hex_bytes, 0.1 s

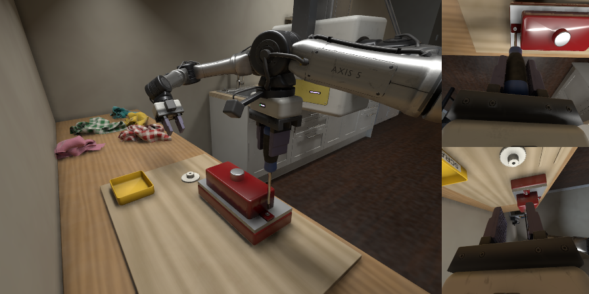R -168 253 752, 38 74 -55, 82 0 57, 34. L 98 183 421, 0 100 0, -43 0 90, 29. Base. Camera 427, -1 40 92, 100 3 0

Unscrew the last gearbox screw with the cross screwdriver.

800800800800800800A38800800800800800800FF2800800800
